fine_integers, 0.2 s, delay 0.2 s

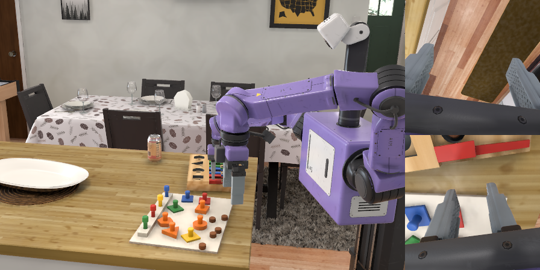R 360 -407 85, 0 -1 -100, -99 11 0, 37. L 441 225 304, 0 0 -100, 0 100 0, 94. Base. Camera 659 1235 757, -13 -95 -29, -99 13 2
36039,-40691,8512,20958,-23356,97,3668,44078,22532,30387,-2,31411,14,9400,0,0,0

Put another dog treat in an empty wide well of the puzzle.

37005,-27900,8421,21262,-23151,-1,4068,44095,22530,30380,-8,31410,4,9400,-11,0,-3
